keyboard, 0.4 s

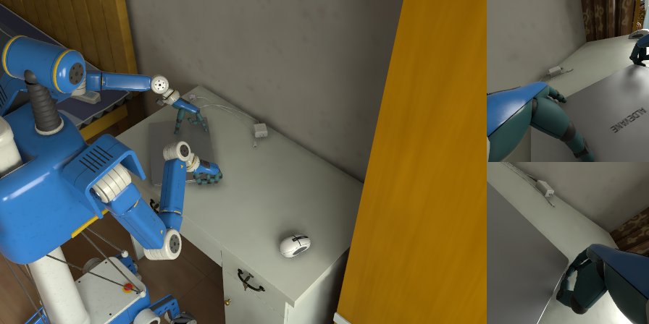R -137 1523 1396, -1 100 0, 98 1 18, 3, tips 18 33 106, 18 58 108, 7 45 63. L -216 1497 1664, 7 91 -41, -99 3 -11, 73, tips 17 14 121, 15 -103 124, 6 -44 75. Base. Camera 1523, -1 71 70, 100 1 0

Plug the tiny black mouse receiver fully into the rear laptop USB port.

R> a1 w1 x3 L> x15
